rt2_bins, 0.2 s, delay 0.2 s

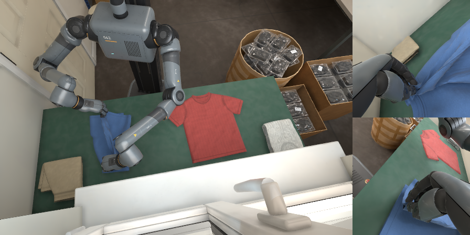R 430 -102 88, 2 -10 -99, -22 97 -10, 0, tips 17 52 119, 25 62 123, 6 60 124, -14 59 121. L 683 37 61, 4 -11 -99, -28 95 -12, 0, tips 15 -49 122, 25 -62 124, 6 -63 124, -14 -59 121. Base. Camera 768 350 974, -37 -4 -93, -13 99 1

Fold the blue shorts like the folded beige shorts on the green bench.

0 130 118 114 126 128 128 255 128 128 128 128 128 128 128 128 128 128 128 128 130 122 121 125 128 128 255 128 128 128 128 128 128 128 128 128 128 128 128 128 128 128
